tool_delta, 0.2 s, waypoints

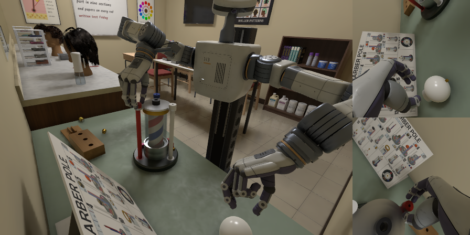R -116 221 558, -1 100 0, -45 0 -89, 29, tips 14 25 124, 24 68 126, 6 68 125, -10 41 61, -21 40 57. L 166 335 272, -14 92 -36, 93 -1 -37, 33, tips 15 -23 124, 23 -71 125, 6 -71 125, -10 -40 66, -21 -39 59. Base. Camera 470, 2 44 90, 100 -5 0

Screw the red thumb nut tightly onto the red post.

R500501502500501449499t500500500i500499500m500500500r500498503l500500502 L500500501500500500501t500500500m500500500r500500500l500500499
